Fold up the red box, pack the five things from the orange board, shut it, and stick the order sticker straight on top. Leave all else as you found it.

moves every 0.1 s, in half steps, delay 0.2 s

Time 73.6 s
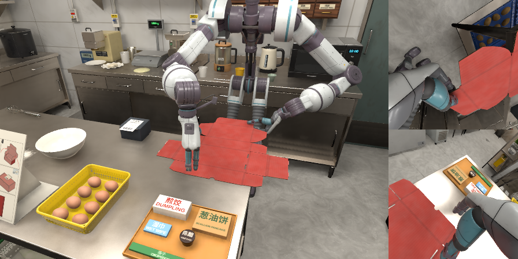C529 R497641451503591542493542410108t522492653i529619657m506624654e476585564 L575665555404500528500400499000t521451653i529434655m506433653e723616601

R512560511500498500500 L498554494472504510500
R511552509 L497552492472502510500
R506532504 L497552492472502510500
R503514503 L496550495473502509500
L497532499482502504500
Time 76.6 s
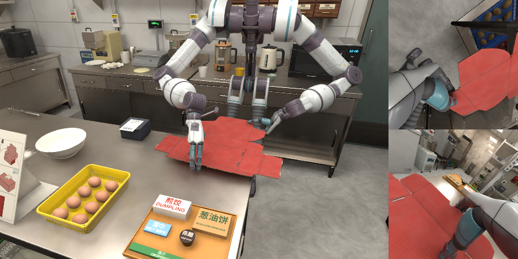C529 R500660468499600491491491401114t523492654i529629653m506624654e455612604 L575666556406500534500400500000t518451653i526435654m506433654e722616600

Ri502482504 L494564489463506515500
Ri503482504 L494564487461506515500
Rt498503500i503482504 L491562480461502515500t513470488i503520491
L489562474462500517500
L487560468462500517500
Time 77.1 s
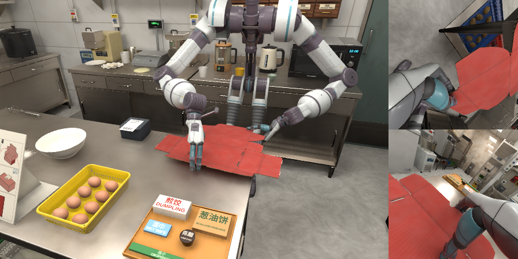C529 R500660468500600491490491401114t522490653i529625654m506624654e455612604 L575678556408500539509403523000t518452653i526435654m506433654e719621606

Rt498505501 L486558465459498516500
Rt498506501 L482554460459498516500
Rt498507501 L481550456461498515500
Rt499508502i502487503 L480548452461498515500
Ri502488502 L479546450461498515500t514470487
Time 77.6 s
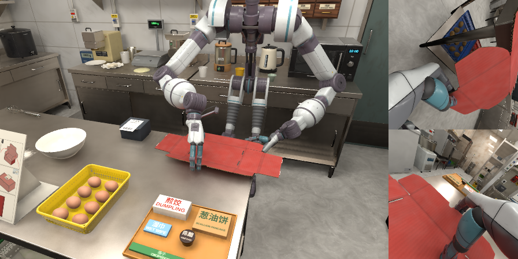C529 R500660468500600492490492401114t521488652i530622655m506624654e455612603 L572694549408500539523419553000t517452653i525436654m506433654e709632615

Rt499509502i502490502 L478544448462498517500
Rt499510502 L477538444462498517500
Ri501493501 L476534443461498515500
Rt499511502i501493501 L475528439463500515500
Ri500494501 L472514438463500515500
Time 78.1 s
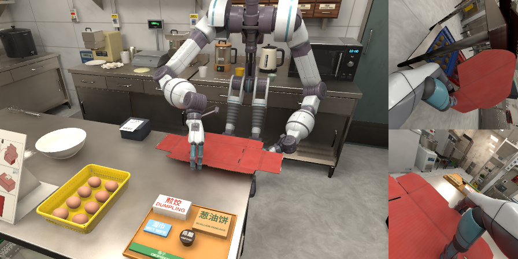C529 R501660468500600493491493401112t521489652i531619656m506624654e455612603 L567705538408499539533445577000t518452653i525436654m506432654e687646622

R501512502496498501500i500495501 L472496436463498515500
Rt499511503i500496501 L471472432465498514500t515470487
Rt500511503i500497501 L471458432470500512500
Rt500512503i500498500 L480466454482500508500
Rt501512502i500498500 L494486487496500501500
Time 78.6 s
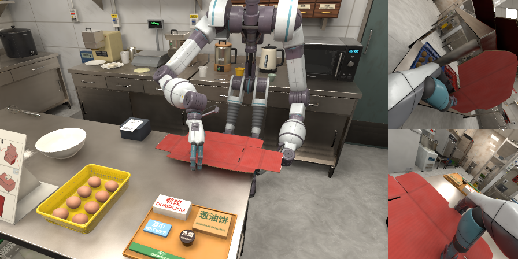C529 R501660468500600493491493401111t520490653i531620656m506624654e455611603 L561707522408500538537477590000t518452653i526436654m506432654e665654618

Rt502512502i500499500 L508498525515500495500
L519498549526500489500
Ri499500500 L524498559533500487500e584476535
L524496559533500487500e589470525
Rt502511503i500499500 L525492555533500487500
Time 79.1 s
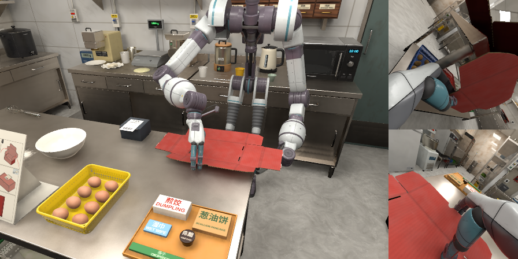C529 R501659469500600495491495401111t520491653i530622655m506624654e455611603 L560703522408500539538476590000t518452653i525436654m506432654e667654618

Ri501499500 L522490554533500487500t516469487
Rt502511502i501499500 L521486550535500486500
R500510500t502510502 L518486547532500487500
R499506498 L512492528518500492500
R503502501t502508501 L504498513
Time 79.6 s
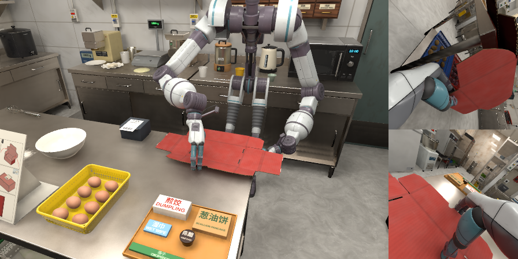C529 R501660469500600494491494401110t521494654i530624654m506624654e455611603 L566701537408500538532446578000t519452653i526436654m506433654e689645622

R512502517494498500500t502507501 L509500520500500500500
R527504535496496499500t502504501 L518500540500498500500
R535506547t501502500 L522500554
R537506547496496501500t501501500 L522498554500496500500
R534508545498496501500t501500500i501496502 L522498552
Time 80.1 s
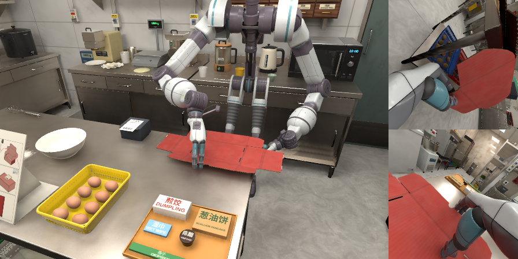C529 R503659471500600493493493401106t522498654i530625654m506624654e454612606 L570701544407500537529438573000t519452653i526435654m506433654e697641625

R534510543498494501500t502498500 L522502552500496500500
R534508543t502498500i500495502e493508528 L521500550
R533508542497496499500t501497500i500495501 L520500548501496502500
R522512528 L512498530
R508518512t501498500
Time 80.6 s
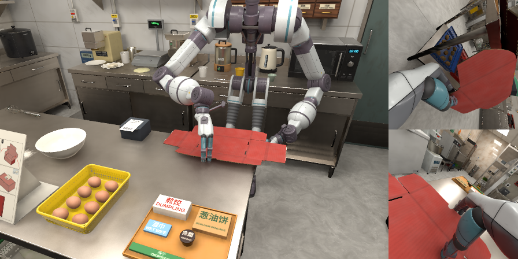C529 R512659482499600492496492400108t522495654i530624655m506624654e453615612 L576701558406501534526438574000t519452653i526436654m506433654e702636638

Ri500498500
Rt500499500i500501500m500499500
R501514502498500501500t500504501i499500500m500497500
Rt500505501i500499500
R497510499500500500500
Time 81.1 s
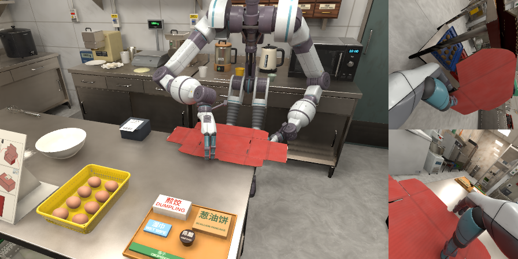C529 R515660486500600492497492400108t521493654i530620656m506624654e453615614 L577700562405500533526438574000t519452653i526436654m506433654e702635642

R489498487508502499500i500499500
R481486475519502500500t501502500 L498502494498500501500
R477478470529502499500t500501500i500501500m500501500 L494514481492500503500
R478476474535504499500t500494498i500504499m500503500 L488526466489500504500
R479478475540504499500t500494499 L484532459485498505500i503522490m500506497
